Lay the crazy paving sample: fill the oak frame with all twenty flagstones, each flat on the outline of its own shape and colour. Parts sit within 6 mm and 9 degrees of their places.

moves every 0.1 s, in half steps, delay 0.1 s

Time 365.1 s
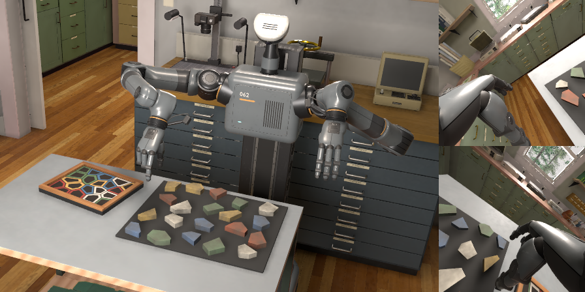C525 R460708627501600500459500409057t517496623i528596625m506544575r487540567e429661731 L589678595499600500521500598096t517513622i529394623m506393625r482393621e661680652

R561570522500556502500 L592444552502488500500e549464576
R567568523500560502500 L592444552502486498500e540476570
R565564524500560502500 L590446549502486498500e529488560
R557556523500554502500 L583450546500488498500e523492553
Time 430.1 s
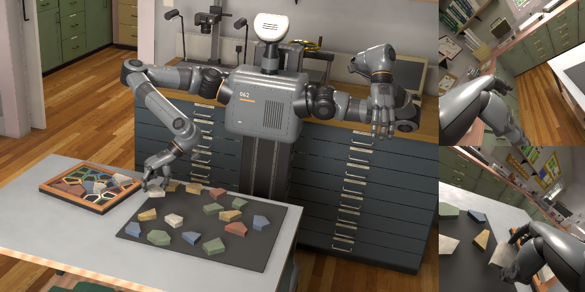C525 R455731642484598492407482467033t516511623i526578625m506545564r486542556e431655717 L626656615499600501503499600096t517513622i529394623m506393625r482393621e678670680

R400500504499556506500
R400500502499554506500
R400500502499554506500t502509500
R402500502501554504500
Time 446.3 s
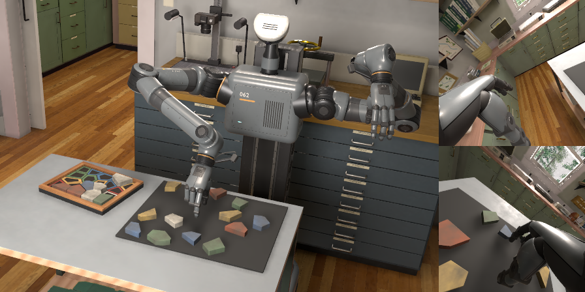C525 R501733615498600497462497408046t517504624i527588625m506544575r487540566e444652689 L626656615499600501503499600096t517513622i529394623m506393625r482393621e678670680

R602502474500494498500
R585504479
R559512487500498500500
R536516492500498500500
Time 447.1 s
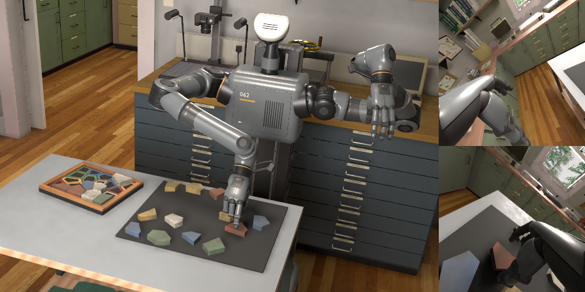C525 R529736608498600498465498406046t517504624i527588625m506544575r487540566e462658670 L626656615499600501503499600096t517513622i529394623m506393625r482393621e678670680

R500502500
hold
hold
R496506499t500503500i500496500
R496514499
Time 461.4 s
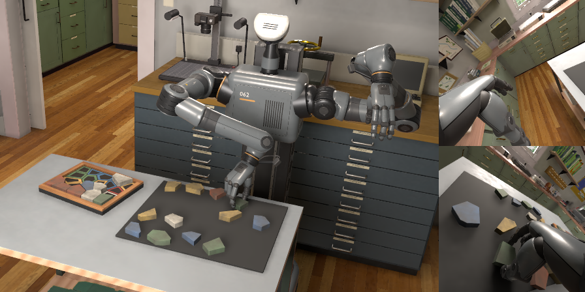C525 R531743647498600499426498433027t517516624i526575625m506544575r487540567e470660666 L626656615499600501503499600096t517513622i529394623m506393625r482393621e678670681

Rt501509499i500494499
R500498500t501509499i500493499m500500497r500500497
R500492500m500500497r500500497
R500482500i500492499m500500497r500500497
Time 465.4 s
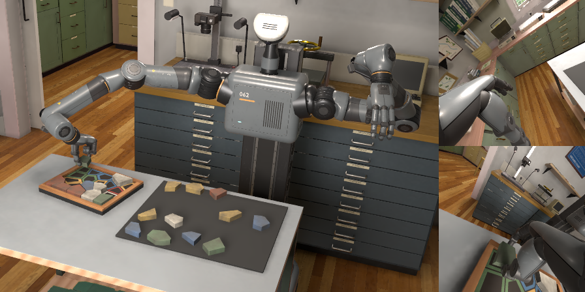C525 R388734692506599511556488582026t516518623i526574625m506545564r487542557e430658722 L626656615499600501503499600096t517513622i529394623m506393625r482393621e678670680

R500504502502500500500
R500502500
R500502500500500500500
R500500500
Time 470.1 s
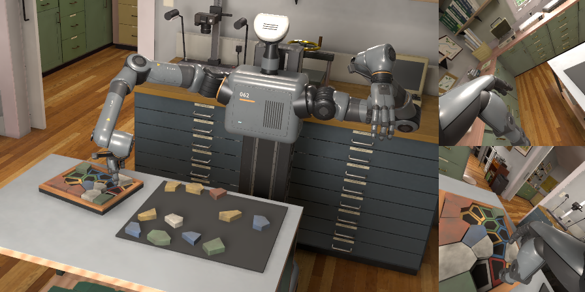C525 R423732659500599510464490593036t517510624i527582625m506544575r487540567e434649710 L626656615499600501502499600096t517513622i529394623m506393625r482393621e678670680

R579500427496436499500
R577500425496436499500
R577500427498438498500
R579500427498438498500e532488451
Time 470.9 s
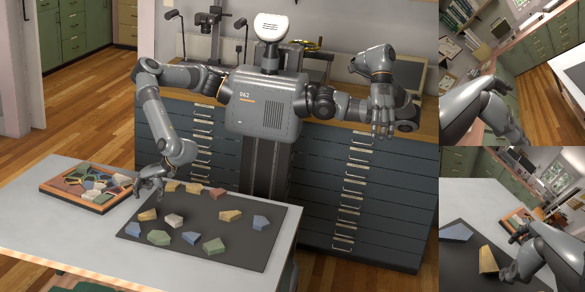C525 R457732627495600504403494524036t517510624i527582625m506544575r487540567e446645689 L626656615499600501503499600096t517513622i529394623m506393625r482393621e678670680

R577498427498436498500
R577500427496438497500
R576500429496438497500
R574498428499438496500
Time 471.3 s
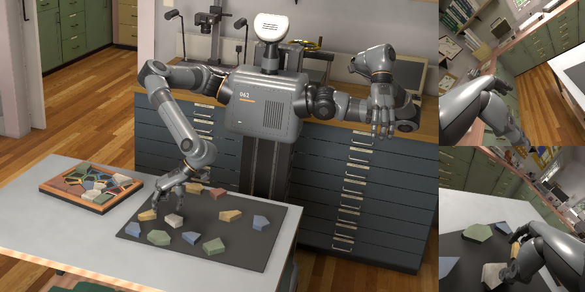C525 R474732611495600501403495476036t517510624i527582625m506544575r487540567e452645681 L626656615499600501503499600096t517513622i529394623m506393625r482393621e678670680

R570500432499442496500
R560504440498450498500
R548506452498458498500
R533512465498470498500
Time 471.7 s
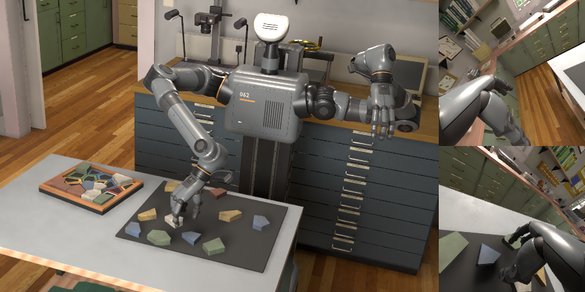C525 R488733597497600499421497439036t517510624i527582625m506544575r487540567e458646676 L626656615499600501503499600096t517513622i529394623m506393625r482393621e678670680

R520516479498482498500
R508518491498490498500
R503516496
R500512500
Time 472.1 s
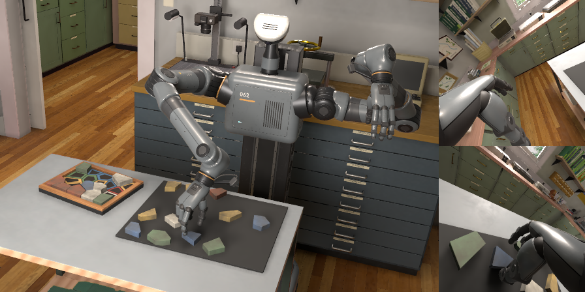C525 R492736592498600498430497429036t517510624i527582625m506544575r487540567e460649674 L626656615499600501503499600096t517513622i529394623m506393625r482393621e678670680

R498506500
hold
hold
R500500502
hold
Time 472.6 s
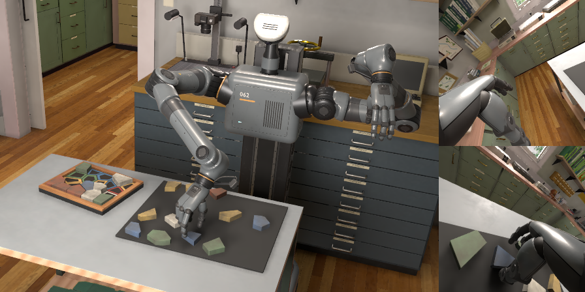C525 R492737592498600498430497429036t517510624i527582625m506544575r487540567e460650673 L626656615499600501503499600096t517513622i529394623m506393625r482393621e678670680

R500502500t500502500i500498500
R498506500t500504500i500495500
R498514502t500504500
R498520502t500504500i500496500
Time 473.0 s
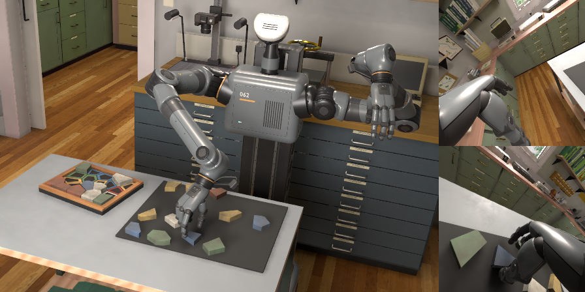C525 R492738592498600498430497429034t517512624i527580625m506544575r487540567e460650673 L626656615499600501503499600096t517513622i529394623m506393625r482393621e678670680

R498522502t500503500
R498518502i500496500
R500512500i500499500
R502506500
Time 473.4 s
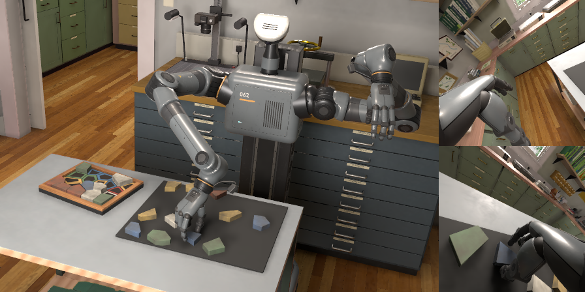C525 R492742593498600498429497429028t517515624i526577625m506544575r487540567e460652673 L626656615499600501503499600096t517513622i529394623m506393625r482393621e678670680

hold
R500500500
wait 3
Rt500505500i500494500
hold
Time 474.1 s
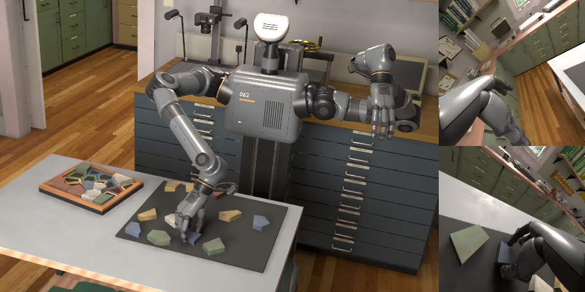C525 R492743593498600498429497429027t517516624i526576625m506544575r487540567e460653672 L626656615499600501503499600096t517513622i529394623m506393625r482393621e678670680

Ri500494500
Rt500504500i500494500
Rt499500500i500498500
Rt500504499i500495498m500500499r500500499
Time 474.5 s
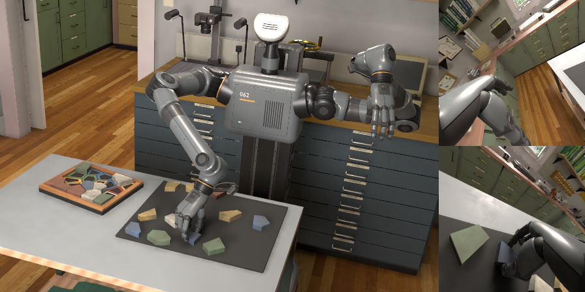C525 R492743593498600498429497429021t517520624i526570625m506544575r487540567e460653672 L626656615499600501503499600096t517513622i529394623m506393625r482393621e678670680

Rt501506499i500495498m500500497r500500497
Rt501508499i499493499
R500496500m500500497r500500497
R500488500m500500497r500500497
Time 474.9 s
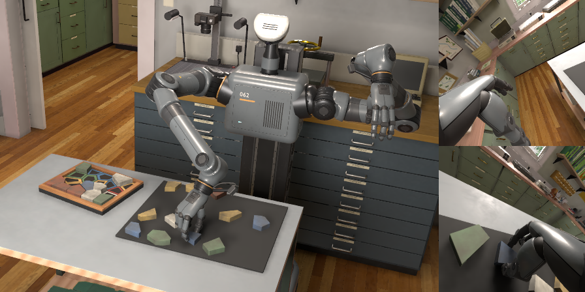C525 R492743593498600498429497429019t517520624i525568625m506544572r487540564e460653672 L626656615499600501503499600096t517513622i529394623m506393625r482393621e678670680

R500476500i499493498m500500497r500500497
R500466502m500500497r500500497
R498462502502502500500m500500497r500501498
R495462503502504500500t501508499i499492498m500500497r500501498
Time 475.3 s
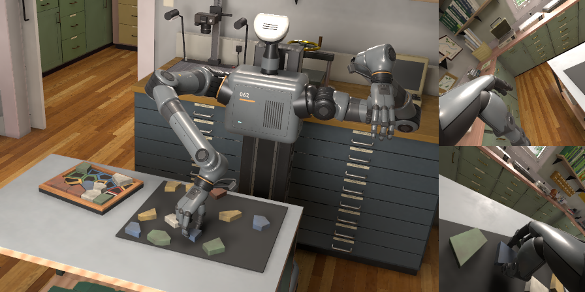C525 R492740592498600498430497429019t516521624i525568625m506544569r487540561e460650673 L626656615499600501503499600096t517513622i529394623m506393625r482393621e678670680

R490470512500510500500t502509499m500500497r500501498
R477482526498522500500r500501498
R460492539498534502500m500501498r500501498
R447498555500544502500
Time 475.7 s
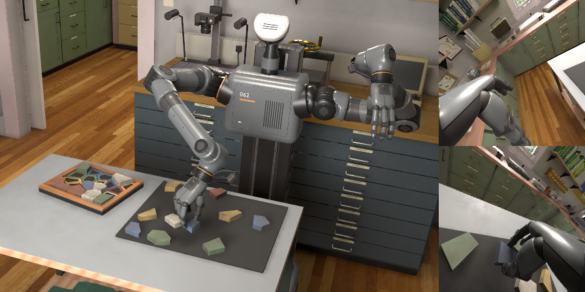C525 R489732596498600498423497436019t517521624i525568625m506544565r487541558e458647676 L626656615499600501503499600096t517513622i529394623m506393625r482393621e678670680

R437500564500552502500e480488521
R432500569500558502500e479488523
R432500571500562502500
R431500573499560504500
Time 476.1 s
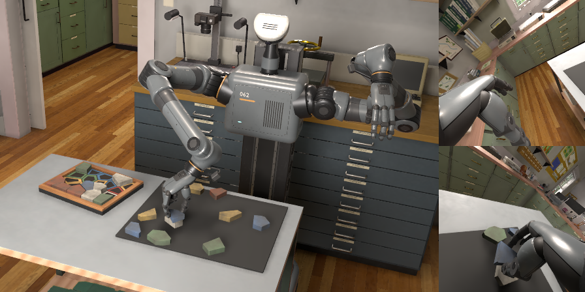C525 R476732609496600498405496469019t517521624i525568625m506545564r487542557e453644680 L626656615499600501503499600096t517513622i529394623m506393625r482393621e678670680

R430500572499560504500
R430500570499560504500
R430502570502562502500
R430502572502562502500
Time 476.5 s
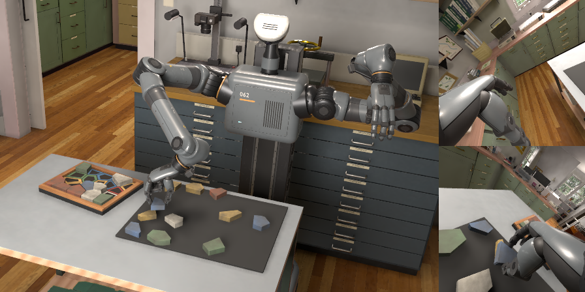C525 R463732622494600498400494508019t517521624i525568625m506545564r487542557e447644687 L626656615499600501503499600096t517513622i529394623m506393625r482393621e678670680

R430500570501560504500
R430500570501560504500
R432500571502560502500
R430500572502560502500
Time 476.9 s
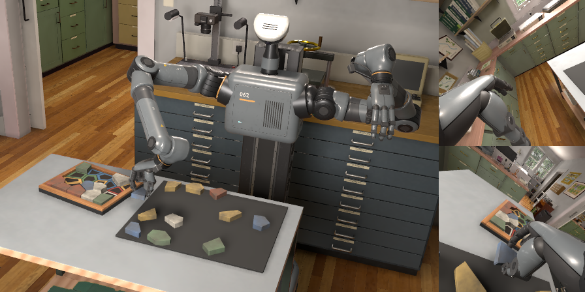C525 R446732640491600502417492556019t517521624i525568625m506545564r487542557e441646696 L626656615499600501503499600096t517513622i529394623m506393625r482393621e678670680

R430500570504560503500
R430500570504560503500
R430498570504560503500e481504545
R430498570502560502500e484504544
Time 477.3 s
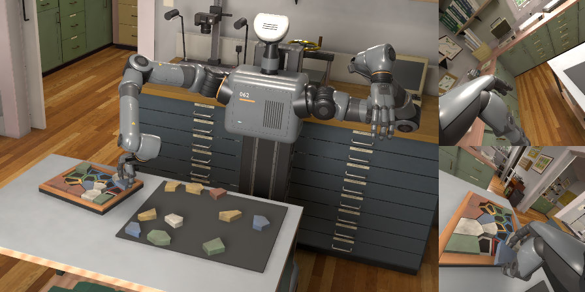C525 R431732656492599508451489586019t517521624i525568625m506545564r487542557e435648706 L626656615499600501503499600096t517513622i529394623m506393625r482393621e678670680

R430498570504560503500e486506542
R430500570504560503500e489506539
R432500569504558503500e491506539
R432498569504556503500
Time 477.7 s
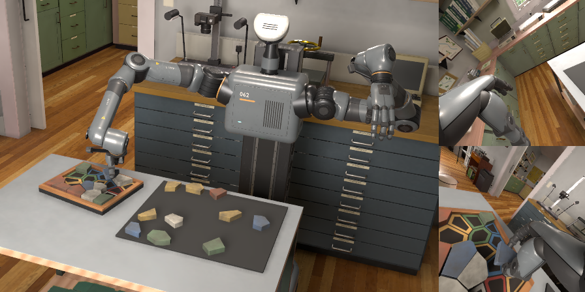C525 R416732671495599513494487599019t517521624i525568625m506545564r487542557e432649716 L626656615499600501503499600096t517513622i529394623m506393625r482393621e678670680

R437500564504550503500
R447502553502544502500
R460504539500534500500
R475506526500522500500
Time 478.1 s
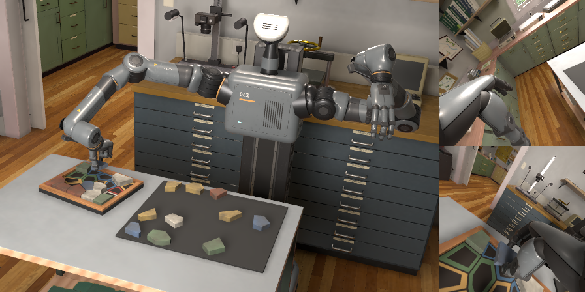C525 R403732685500599516532485593019t517521624i525568625m506545564r487542557e431652722 L626656615499600501503499600096t517513622i529394623m506393625r482393621e678670680

R487508514502512500500
R495508505
R500508502
R500504500
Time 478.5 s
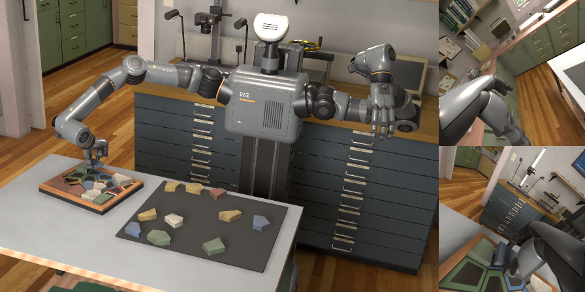C525 R399734689502599516543485589019t517521624i525568625m506545564r487542557e430653723 L626656615499600501503499600096t517513622i529394623m506393625r482393621e678670680

hold
hold
R504500499499502504500
R506500499497504506500
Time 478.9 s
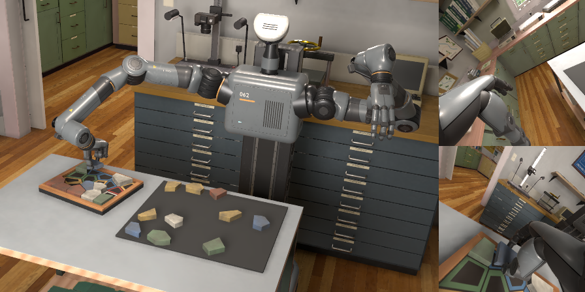C525 R399735689502599516543485589019t517521624i525568625m506545564r487542557e430654722 L626656615499600501503499600096t517513622i529394623m506393625r482393621e678670680

R504502501
R500502500
R500506500
R500508500
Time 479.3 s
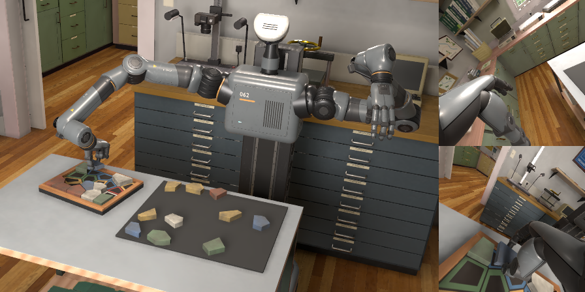C525 R400735689499599515544487589019t517521624i525568625m506545564r487542557e430653724 L626656615499600501503499600096t517513622i529394623m506393625r482393621e678670680

R500508500
R500508500
R500510500
R498510500
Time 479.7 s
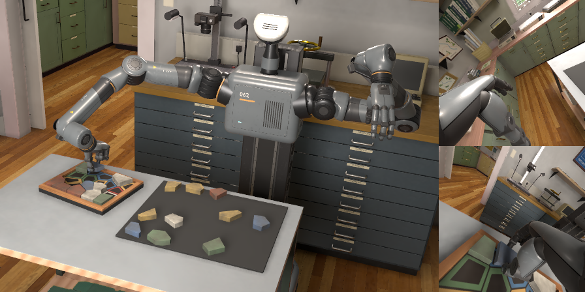C525 R400737688500599515544487589019t517521624i525568625m506545564r487542557e430654723 L626656615499600501503499600096t517513622i529394623m506393625r482393621e678670680

R498508500
R498508502
R497508504
R499508506
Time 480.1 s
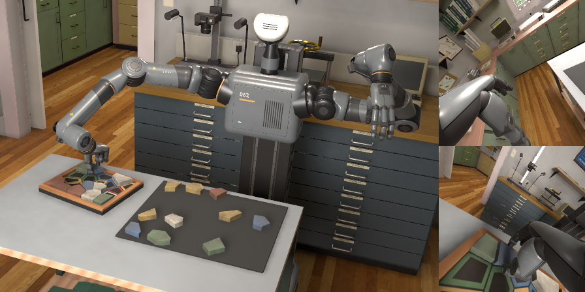C525 R399739689500599515544487589019t517521624i525568625m506545564r487542557e430655722 L626656615499600501503499600096t517513622i529394623m506393625r482393621e678670680

R499506506
R499504504
hold
hold
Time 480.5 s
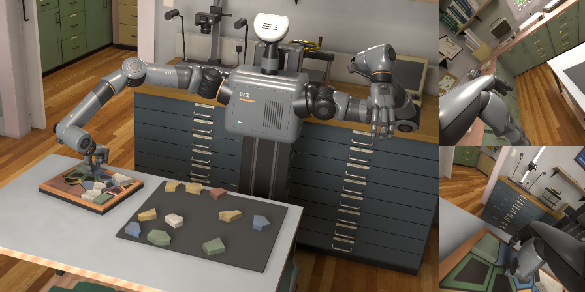C525 R399741689500599515544487589019t517521624i525568625m506545564r487542557e430656722 L626656615499600501503499600096t517513622i529394623m506393625r482393621e678670680

R500500500t501504499i499496499
Rt499500500i500499500
Rt500499500i500501500
R500498500t500498500i500502500
R500492500i500502500
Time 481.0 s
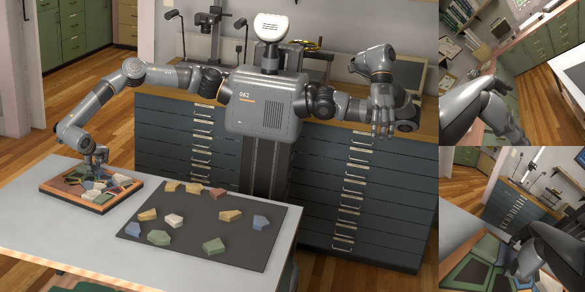C525 R399741689500599515544487589021t516520624i526570625m506545564r487542557e430656722 L626656615499600501503499600096t517513622i529394623m506393625r482393621e678670680

R500486500t500497500i500503500
R500478500t501493500i501509500m500499504r500499504
R502470498t500488500i501513500m500499507r500498506
R505470495500498500500t500485500i501516500m500499507r500498506
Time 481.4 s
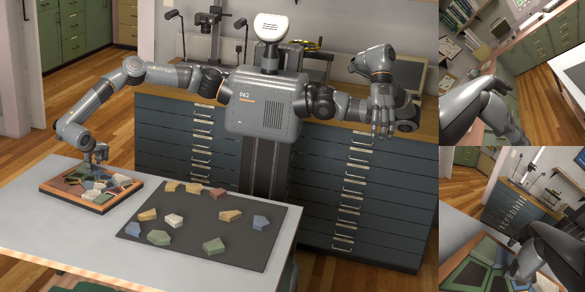C525 R399738690500599515544487589026t516516624i526574625m506544565r487542558e430654723 L626656615499600501503499600096t517513622i529394623m506393625r482393621e678670680

R510474492500492500500t500486500i501515500m500500506r500499505
R525482476500484500500m500500504r500500504
R542492459500476500500t500496500
R560498442498464500500m500500502
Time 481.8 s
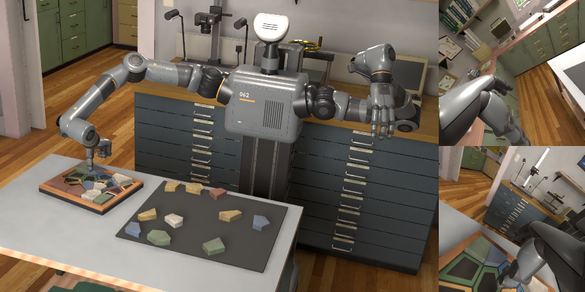C525 R402732687499599514539487591052t517500624i528592625m506544573r487540565e430652724 L626656615499600501503499600096t517513622i529394623m506393625r482393621e678670680

R572500430498456498500e509486463
R581500424498452498500
R584500420498450500500
R584500420496448497500
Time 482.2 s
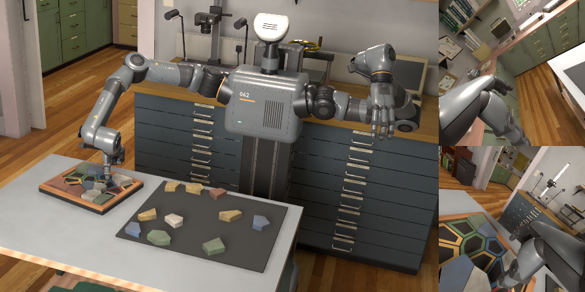C525 R416732673495599512509488599053t517499624i528593625m506543575r487540566e432650717 L626656615499600501503499600096t517513622i529394623m506393625r482393621e678670680

R581500424496450497500
R581500424498450498500
R584500422498450498500
R584500420499448496500
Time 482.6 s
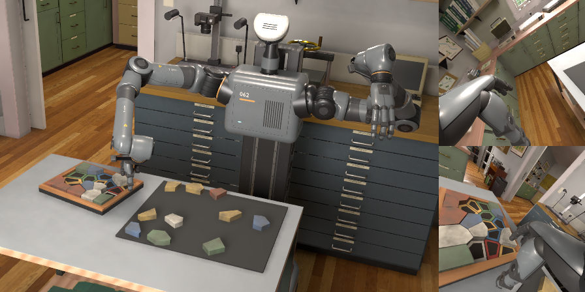C525 R437732653492599508466490593053t517499624i528593625m506543575r487540566e436649704 L626656615499600501503499600096t517513622i529394623m506393625r482393621e678670680

R582498422499448496500e541494434
R582500422496450497500e544492437
R581500424496450497500
R579500423499450496500
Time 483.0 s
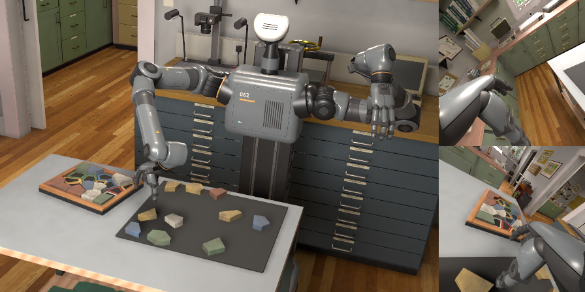C525 R452732637492600504436492576053t517499624i528593625m506543575r487540566e445649689 L626656615499600501503499600096t517513622i529394623m506393625r482393621e678670680

R582498420499448496500
R582500422498450498500
R582500422498450498500
R579498423499450496500
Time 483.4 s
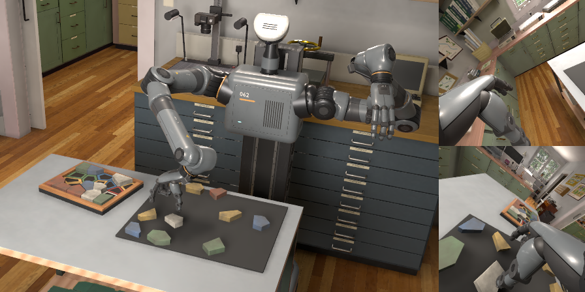C525 R472732618493600501410494543053t517499624i528593625m506543575r487540566e456649676 L626656615499600501503499600096t517513622i529394623m506393625r482393621e678670680

R582498422499448496500
R579500423500448498500
R580500421500450498500
R579500423501452496500
